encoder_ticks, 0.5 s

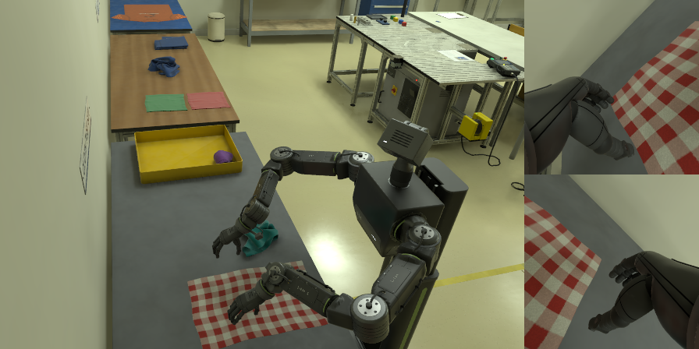R joints 76 40 -90 100 41 -66 71, 584 -129 99, 4 0 -100, 100 1 4, 64, tips 13 1 105, 18 78 106, 3 78 105, -10 78 102, -23 79 90. L joints 80 41 -96 101 42 -64 74, 584 142 98, 4 -1 -100, -100 -1 -4, 64, tips 12 -1 104, 18 -77 105, 3 -78 105, -10 -77 102, -23 -79 90. Torso joints 715. Base. Camera 821 998 1236, -24 -79 -56, -97 25 6
2916,2503,1019,3191,2513,1295,2858,64,13,1,105,18,78,106,3,78,105,-10,78,102,-23,79,90,2960,2511,959,3197,2526,1315,2895,64,12,-1,104,18,-77,105,3,-78,105,-10,-77,102,-23,-79,90,715,0,0,2048

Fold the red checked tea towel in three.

2916,2502,1019,3193,2512,1292,2861,64,13,1,105,17,78,106,3,78,105,-10,78,102,-23,79,91,2960,2515,959,3200,2526,1315,2895,64,12,-1,104,18,-77,105,4,-77,105,-10,-78,102,-23,-79,90,715,-8,10,2059
